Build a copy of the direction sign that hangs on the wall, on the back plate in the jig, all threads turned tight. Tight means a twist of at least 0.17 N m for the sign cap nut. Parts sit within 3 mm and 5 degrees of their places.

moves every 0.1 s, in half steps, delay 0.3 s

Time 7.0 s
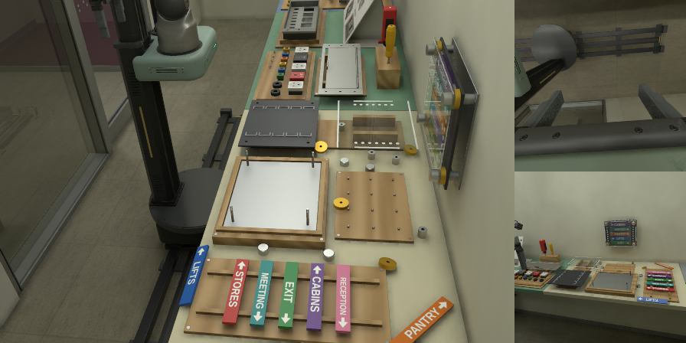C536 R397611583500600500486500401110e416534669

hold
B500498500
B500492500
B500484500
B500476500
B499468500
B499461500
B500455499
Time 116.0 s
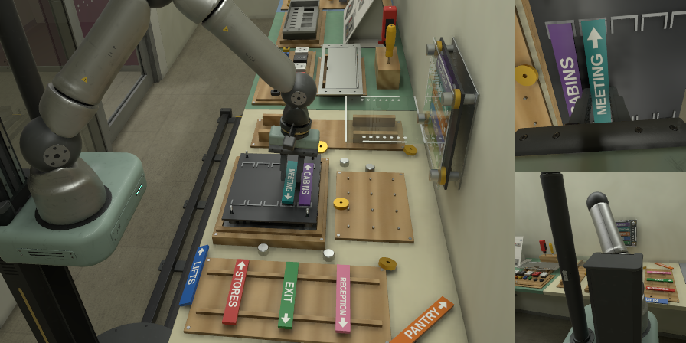C536 R507679494490599499402490514025e447560497

R501502499
R501502499500500494500
R500502500499500486500
R500502500498500485500
R500502500498500490500
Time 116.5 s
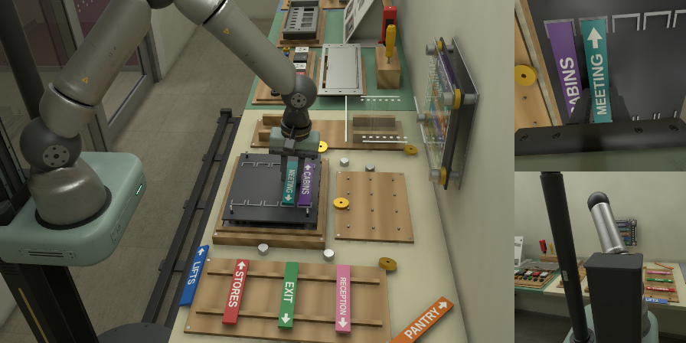C536 R507680494490599501402490514025e448560496

R499502501498500496500
hold
hold
R500500500500500500510
R499500499501500499504
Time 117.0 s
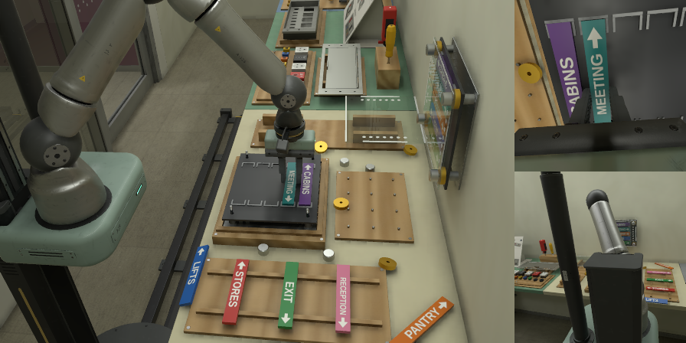C536 R507681494499600500401499514025e444557497

R499498499
R499490499
R500478500
R503462494
R506452484500496500500
R511466473500484500500
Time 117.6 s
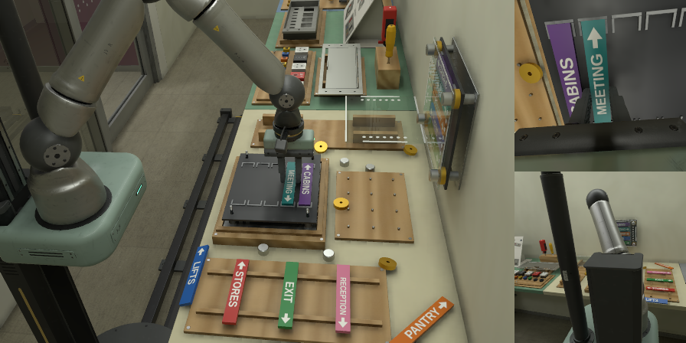C536 R507680494500600500401500514029e444556496

R517488464501472499500
R521500457503464497500
R523502448503464497500
R524504446501464496500
R524506446501464496503
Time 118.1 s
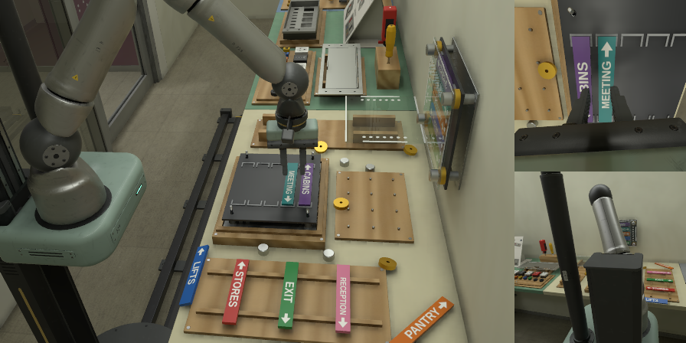C536 R510671489501600501400501503029e441553491

R524504446501464496500
R526504445501464496500
R524504446501464496500
R523502445501464496500
R523504445500464494500
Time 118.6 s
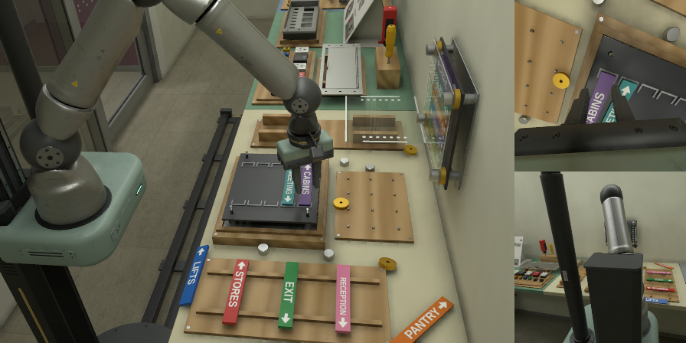C536 R516672474504600503406505468032e446554480

R524504446500466494500
R524504446500466494500
R524504446500464494503
R524504446500464494500
R524502446500464494500
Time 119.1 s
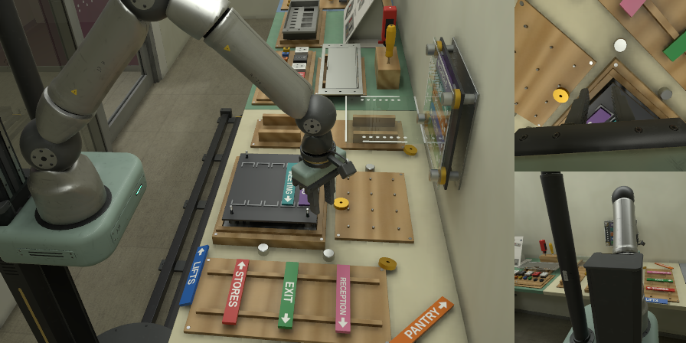C536 R523673459507600506423509437032e451557468

R524504444500464494500
R526504445498464493500
R524504446498466493500
R524504446498466493500
R523504445498464493500
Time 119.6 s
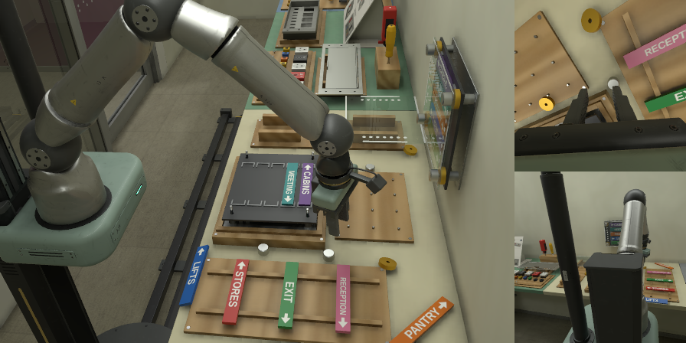C536 R530674443510599508450512414035e454561455

R524504446498464493500
R524504446498466493500
R524504446497466492503
R523504445497464492500
R523504445497464492500
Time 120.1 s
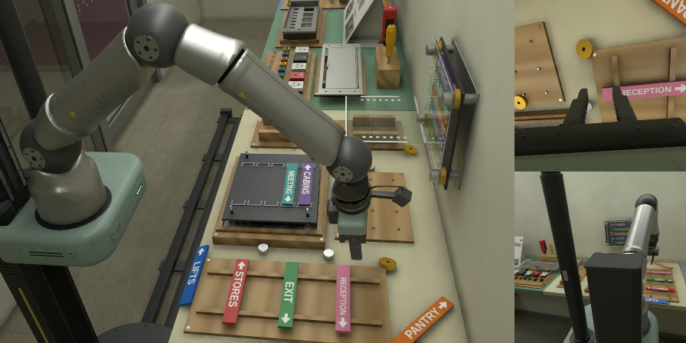C536 R536675430512599510479513403035e457568443

R524504446497466492500
R524504446497466492500
R526504445497466492500
R524504446497466492500
R524504446495464490500
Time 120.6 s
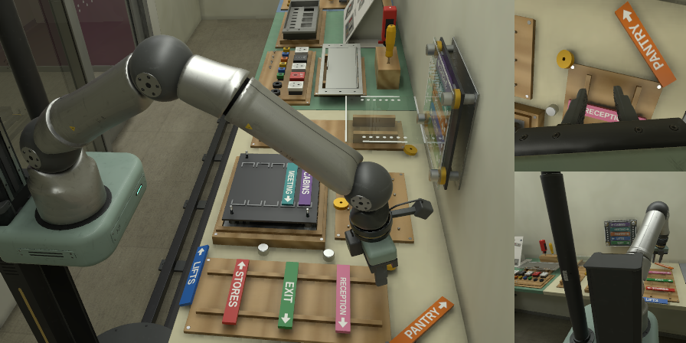C536 R543676413516598513518510402038e458576431

R524504446495466490500
R522504452497470492500
R518502460497474494503
R513502471497482494500
R508502483498490496500
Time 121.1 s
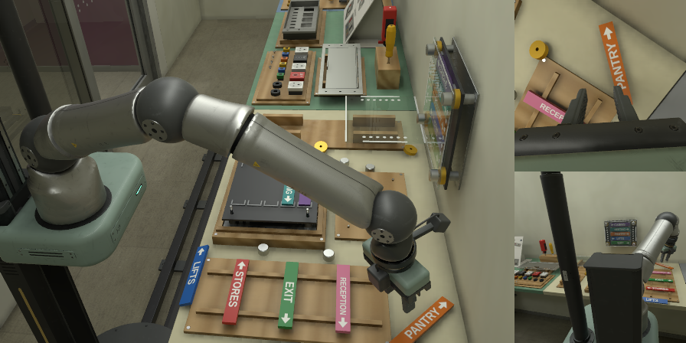C536 R550677398519597515550504414038e460589420

hold
hold
hold
R500500500
R500502500
